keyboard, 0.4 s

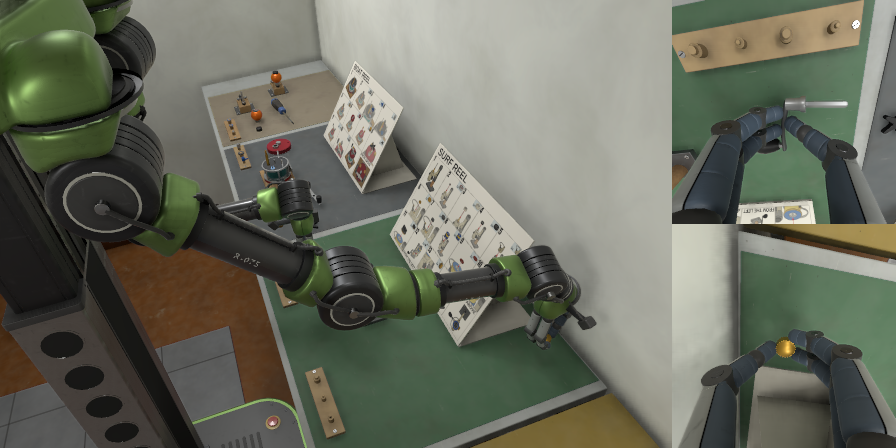R 343 874 672, 0 100 0, -84 0 -54, 12, tips 0 -16 145, 12 13 147, -12 14 147. L -165 889 1001, 1 100 0, -8 1 100, 0, tips 0 9 145, 12 -9 146, -12 -8 147. Base. Camera 1725, -6 62 78, 99 10 0

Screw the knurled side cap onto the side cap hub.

R> r34 x12 L> x1
